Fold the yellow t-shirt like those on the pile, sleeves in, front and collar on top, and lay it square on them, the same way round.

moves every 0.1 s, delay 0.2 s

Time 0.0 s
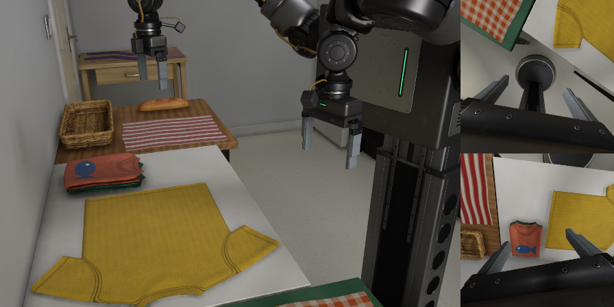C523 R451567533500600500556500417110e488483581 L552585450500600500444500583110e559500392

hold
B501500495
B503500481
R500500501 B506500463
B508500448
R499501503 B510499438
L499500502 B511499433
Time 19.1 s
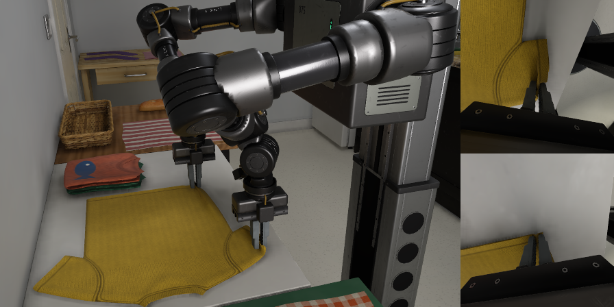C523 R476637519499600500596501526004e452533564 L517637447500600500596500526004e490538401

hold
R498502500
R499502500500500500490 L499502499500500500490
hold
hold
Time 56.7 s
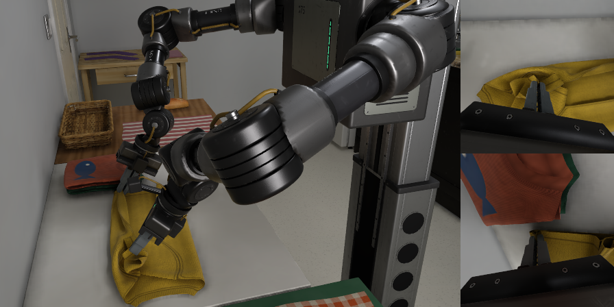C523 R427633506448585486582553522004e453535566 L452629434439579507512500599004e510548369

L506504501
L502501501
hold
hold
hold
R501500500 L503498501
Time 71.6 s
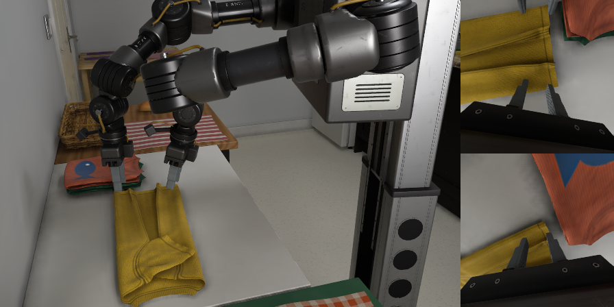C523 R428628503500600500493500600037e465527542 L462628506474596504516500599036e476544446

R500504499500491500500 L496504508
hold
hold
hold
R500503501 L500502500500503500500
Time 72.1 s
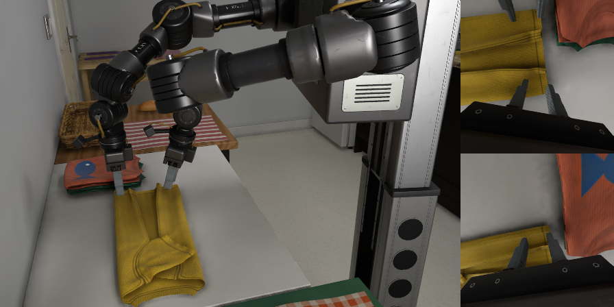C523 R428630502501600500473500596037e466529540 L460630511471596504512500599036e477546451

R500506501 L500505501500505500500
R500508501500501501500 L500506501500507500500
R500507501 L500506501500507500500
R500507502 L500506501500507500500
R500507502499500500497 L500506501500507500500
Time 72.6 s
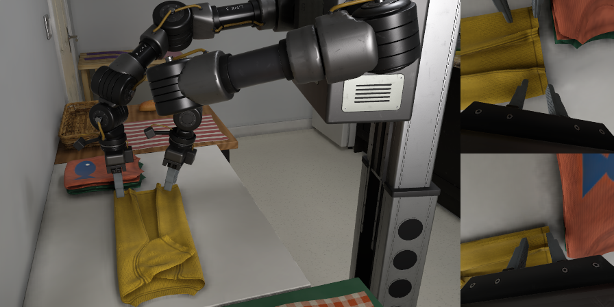C523 R428632503500600500474500597037e466530540 L460632511471596506518500598036e477547450

R500504501499500500496
R500501500500500500508
hold
R501500500500500500503
hold
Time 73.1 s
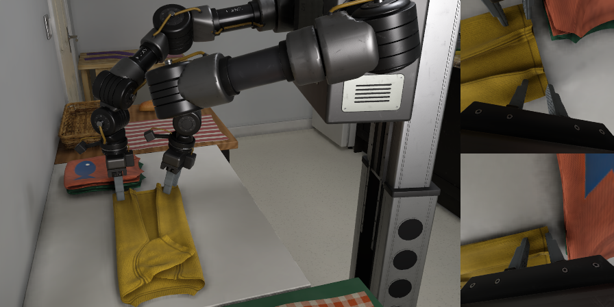C523 R428635503500600500474500597033e466532540 L460634511472596508527500596036e477548449

R500500500
hold
hold
hold
R500501500 L500501500
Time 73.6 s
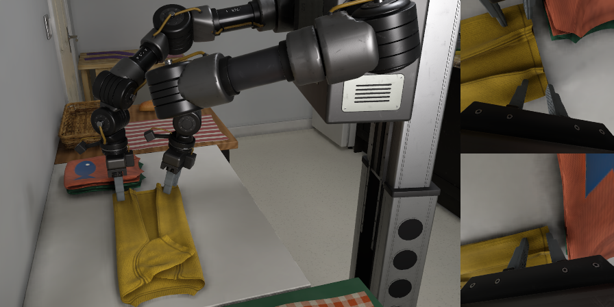C523 R428635503500600500474500597036e466532540 L460634511472596508527500596036e477548449

R500502500 L500502501
R500503500 L500503501
R500503500 L499503500
R500503500 L499502500
R500503500 L500502500
R500503500 L500502500
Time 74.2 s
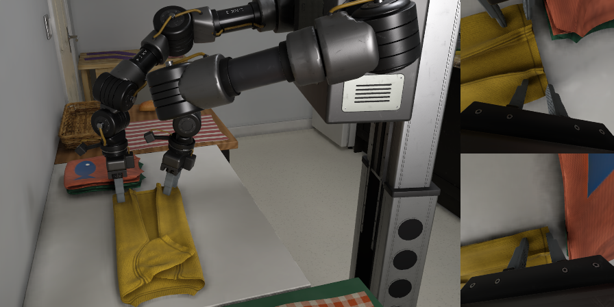C523 R428636503500600500474500597036e466533540 L459635511472596508527500596036e477549449

L499502500
L499503500
L499503500
hold
R500503500
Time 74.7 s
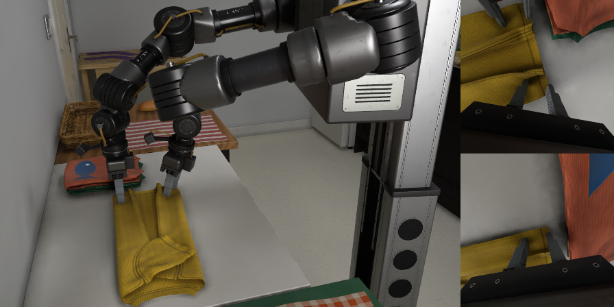C523 R428636503499600500474500597036e466534540 L460636512472596508527500596036e478549449

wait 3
R501503498 L498502499
R501503497500500500494 L498502498500500500493
R501503497 L498503497
R501503497500500499490 L498503496500500500490
R501503497 L498502496
R501503497500500500495 L499502497500500499495
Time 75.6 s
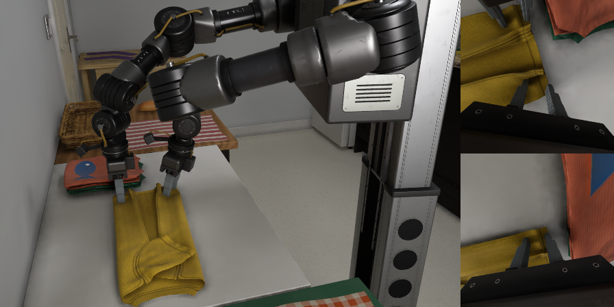C523 R428637503499600500474500597027e467534539 L459636511471596508527500596028e477549449

R501503497 L499503497
R501503497500500500495 L499503497500500500495
R501503497 L498503496
R501503497500500499495 L498503496500500500495
R501503497 L498503496
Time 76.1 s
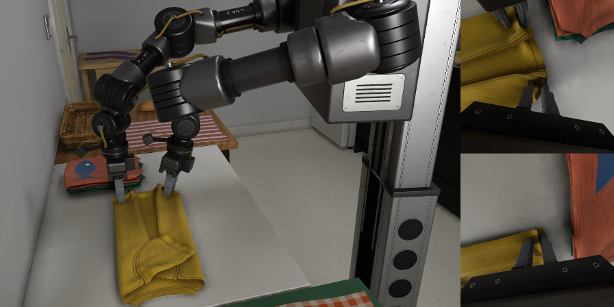C523 R428637501499600500474500597017e467534538 L459636510472596508527500596017e477549447

R501503498500500500495 L499503497500500500497
hold
R500504499
hold
R500503500500500499495 L499503498500500499495
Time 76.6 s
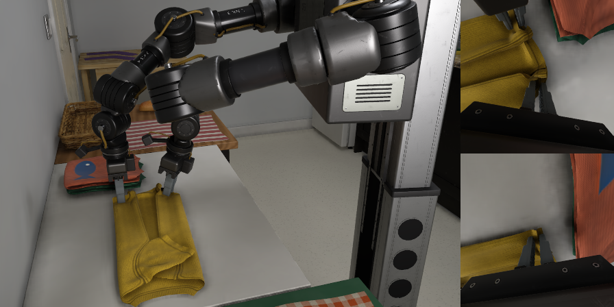C523 R428636500499600500474500597011e467534537 L458636509471595508527500596009e477549446

L499503498500500499495
L499503499
hold
hold
L499503499500500500490
hold
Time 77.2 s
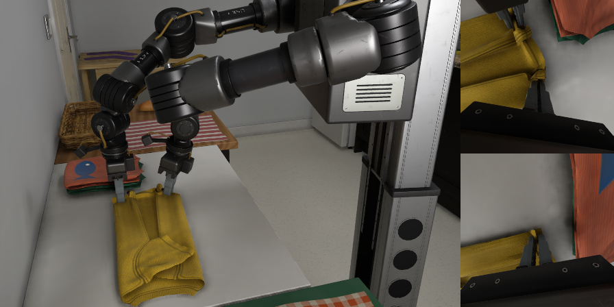C523 R428636500500600500475500597007e467534537 L458636509472596508527500596004e477549446

R501503499
hold
R500503500 L499504499
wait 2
R500498499500501500500 L499498497499502500500
R501492498500502500500 L500492496500504500500
R501487497500503500500e498495504 L501488495500505500500
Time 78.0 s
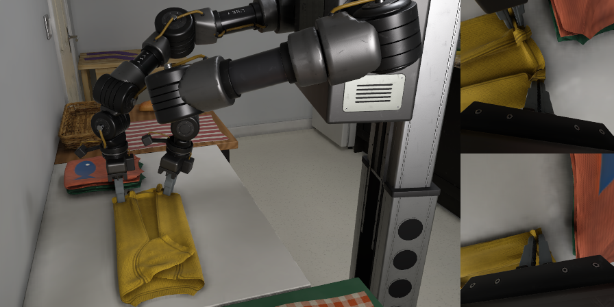C523 R428636500500600500475500597007e467534537 L459636509472596508527500596003e477549446

R501484496500503500500e499495504 L502485494500505500500
R502485496500503500500 L502484493500505501500
R502486496500503500500 L503485492500505501500
R502486495500503500500 L503487491500504500500
R502486494500503499500 L502486491500505500500
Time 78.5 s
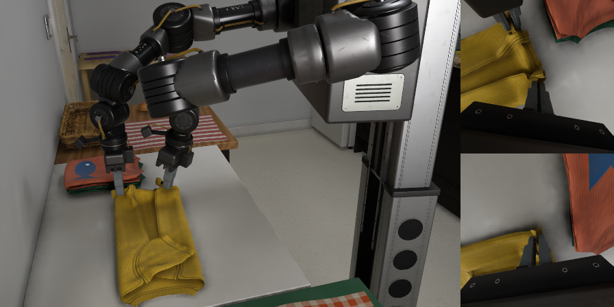C523 R429629498499600500480500598007e466531538 L459629505472595511536500593003e475545441

R502485493500504499500 L503486490500505500500
R503485493500504500500 L504485489500506500500
R504485492500503500500 L504485487500506501500e497488484
R504486491500503500500 L504486486500506501500e496481483
R504486489500504500500 L505486484500506500500e496475483
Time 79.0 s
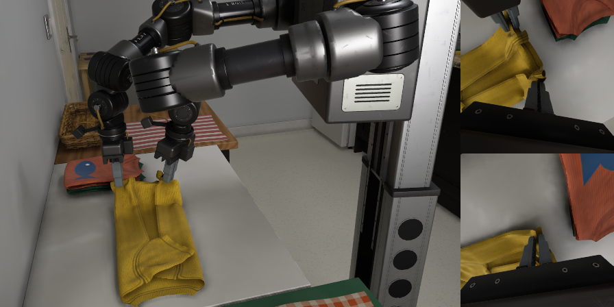C523 R430622495500600500486500599007e466526538 L461621500472595514545500589003e473540434

R504485488500504500500 L506485484501506500500e498479481
R505485488500504500500 L506485482500506500500
R506486488500504500500 L506486483500505500500
R504492492 L504492489500503500500
hold
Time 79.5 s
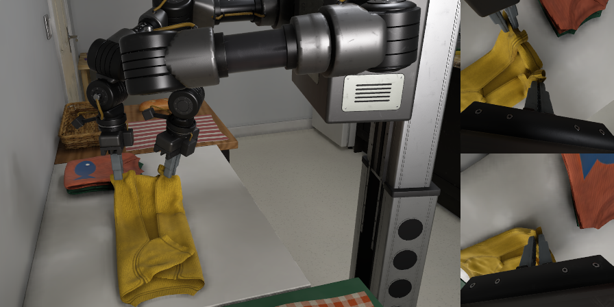C523 R432614489500600500493500600007e467521535 L463614491473595517554500584003e472530424

L500500500
hold
hold
hold
B500500503
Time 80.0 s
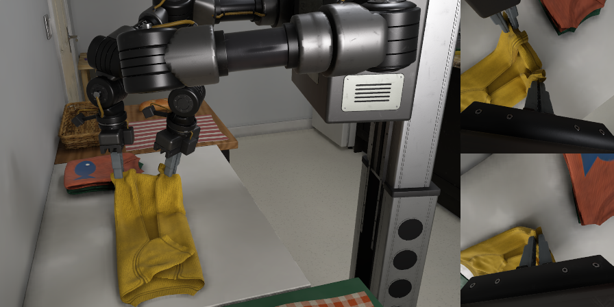C523 R433613488500600500494500600007e467520534 L464612490473595517555500583003e472529421

B500500514
B500500529
R501500498 L500500498 B500500544
B500500556
R501499497 B500500565
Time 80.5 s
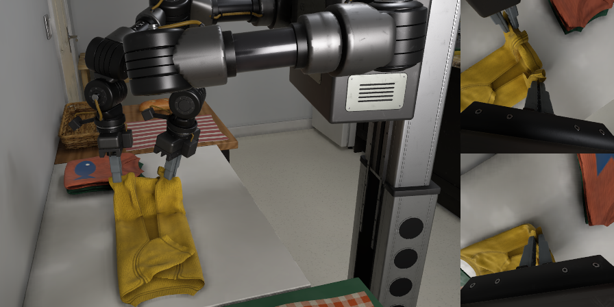C523 R434613480500600499489501599007e466520530 L464612483472595516551501586003e475529416

L501500499 B500500570
L501500500 B500500573
R500500500 B500500573
B500500567
R501500500 B500500560
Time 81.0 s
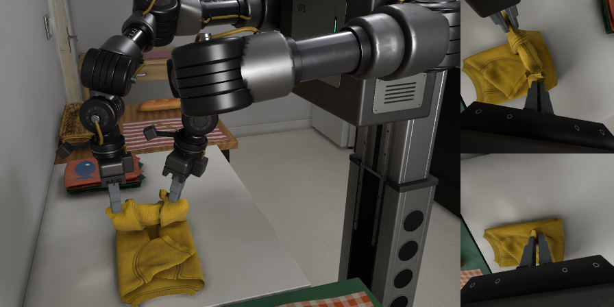C523 R442612443500600500464500593007e461520501 L471612454469595509528500596003e497529393

B500500549
R499499502 B500500536
L499500502 B500500521
R499500502
R499500502 L499500502
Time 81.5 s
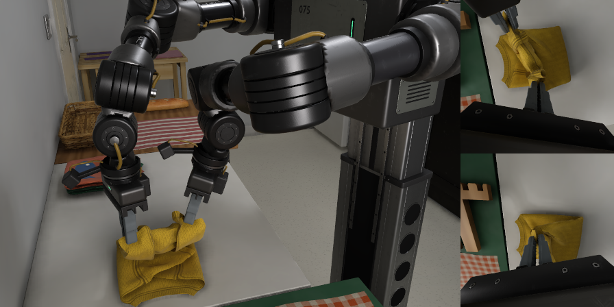C523 R454612419500600500448500585007e462520476 L481612435468595503509500600003e519529378

hold
hold
hold
hold
hold
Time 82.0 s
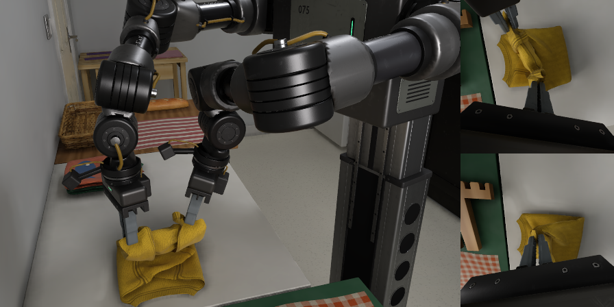C523 R454612419500600500447500585007e462520475 L481612435468595502509500600003e521529378

R495489510500502500500 L497495508500501500500
R491479520500504500500 L494490515500503500500
R489476526500505500500 L493488518500504500500
R490479527500505500500 L493488518500504500500
R490483526500505500500e484480525 L493489517500504500500
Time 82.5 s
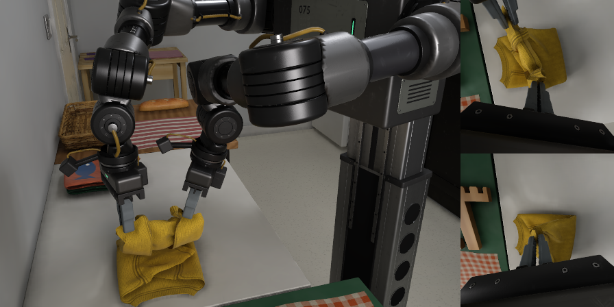C523 R452607424500600500451500587007e458517480 L479610438468595504512500599003e519527380

R490487526501506500500e486480525 L493491516501504500500
R490490528501507499500 L493493516501504501500
R489492531501507499500 L493493517500505501500
R488493533500507500500 L493494518500506500500
R489494533500508500500 L493495518500505500500
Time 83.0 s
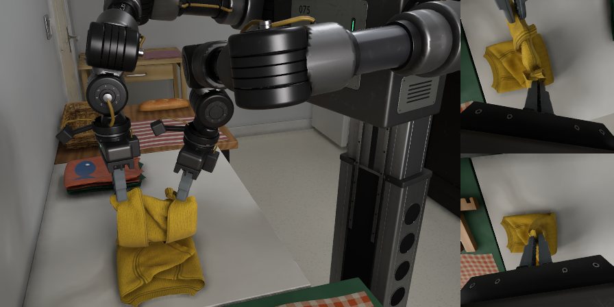C523 R447599438500600500461500592007e449508494 L476605447468594507519500598003e515524387

R491496529500508500500 L494496515500505500500
R492498524500507500500 L495497513500505500500
R493503520501506500500 L496500510500505500500
R495508516501504500500 L497503509
R496513514500503500500 L497505508500502500500
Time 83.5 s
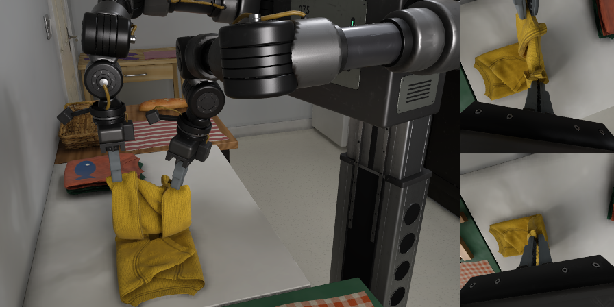C523 R441597454500600499473500596007e442506510 L472603456469595509529500596003e512523393

R496516512500503500500 L497507507500503500500
R497515509500504500500 L498506505500503500500
R498512505500503500500 L500505503
R500507498500500500500 L501503499
R503503490500498500500 L502501495500498500500
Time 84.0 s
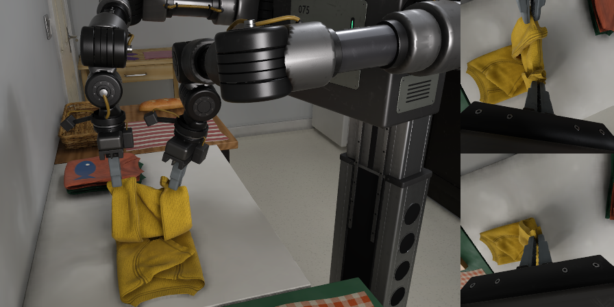C523 R439604460500600500480500598006e440511516 L471606459470595511533500594003e511525396

R505501482500497500500 L503500491500496500500
R507501476500497500500 L503500488500496500500e503497493
R507501474500497500500 L504500486500496500500e504496488
R507502473500497500500 L504500484500496500500
R507504474e512500473 L505504482500494500500
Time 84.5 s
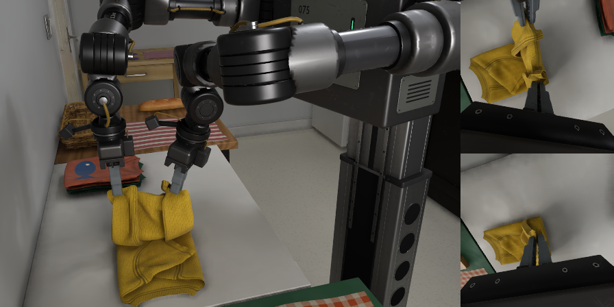C523 R441606452500600500476500597006e442513510 L472606455469595509529500596003e512525394

R507507474e512504474 L505507481500493500500
R506510474e512509475 L506511478500492500500
R507514473 L506515476500492500500
R507516476 L506517477500492500500
R506516478 L506516479500493500500
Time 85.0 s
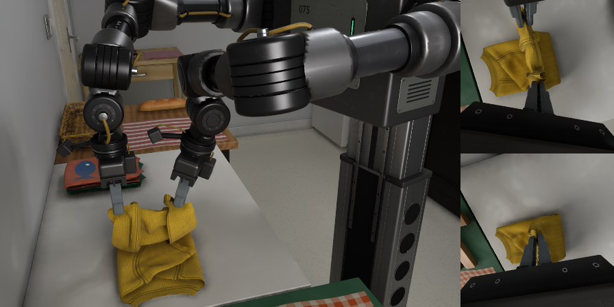C523 R445610438500600500474500597006e448515495 L474610445468595505517500599003e515527387

R505515482 L505515483500494500500
R504514485 L504514486500494500500
R503514487 L504514488500495499500
R503514488 L503513488500495499500
R503514488 L503514489500495500500
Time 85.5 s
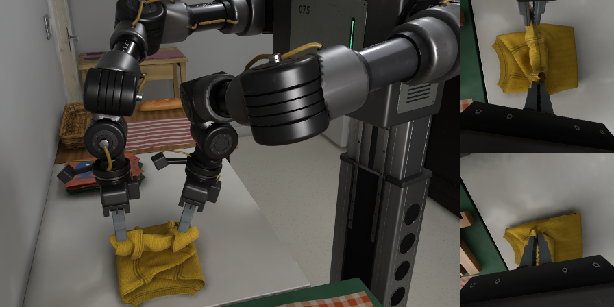C523 R447618428500600500474500597006e455522484 L477618435468595502505500600003e520533380

R503514490 L503514490500495500500
R502514492 L502514492500495499500
R501514495 L502513494500496499500
R500509498 L501508497e500502501
hold
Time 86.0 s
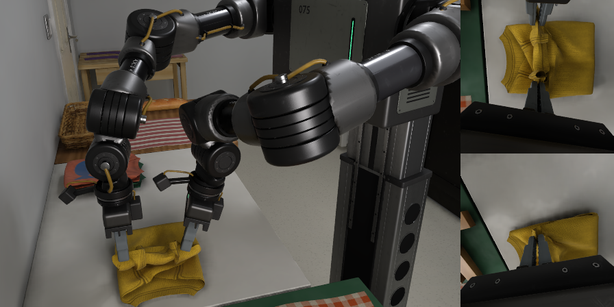C523 R449626422500600500474500597006e461529477 L478626430469595499496499600003e522539378

hold
hold
L500500500500499500500
L500500500
hold
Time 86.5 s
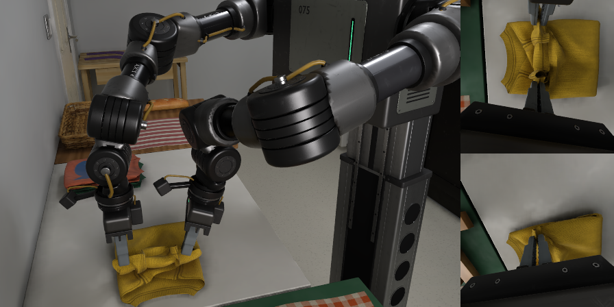C523 R449627422500600500474500597006e462531476 L479627430469595499495500600003e522539378

R500500500
R501500498 L501500498500499500500
R502500494 L502500494500498500500
R502501492 L503500492500497500500
R502501492 L503500492500496500500
R502501493 L503501492499496500500
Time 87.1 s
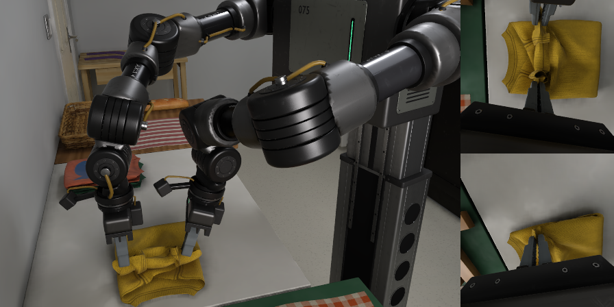C523 R449627421500600500474500597006e463531475 L479627429469595498493500600003e523540377

R501501494 L502501493499497500500
R502502495 L502502494500497500500
R502502495 L502502494500496500500
R501503495 L502502494500496500500
R501503495 L502503494500497499500
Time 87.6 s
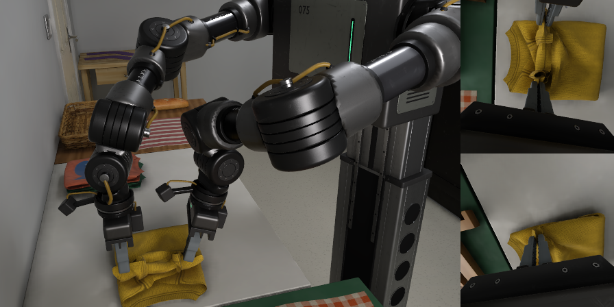C523 R450628418500600500474500597006e468533471 L480628425469595496487500599003e524540375

R501504496 L502504495500497499500
R502505496 L501504496500497499500
R501504497 L501503497
hold
hold
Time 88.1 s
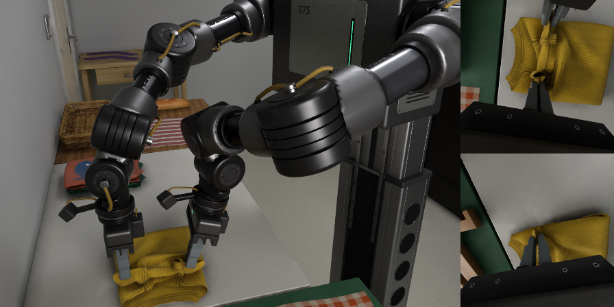C523 R451630415500600500474500597006e472536468 L481630422471595494481500598003e525541374

L500500500
R500500500500500500510 L500500500500500500511
hold
R501499499500500500520 L500500499500500500521
L500499499
R501498500500500500505 L500498500500500500508
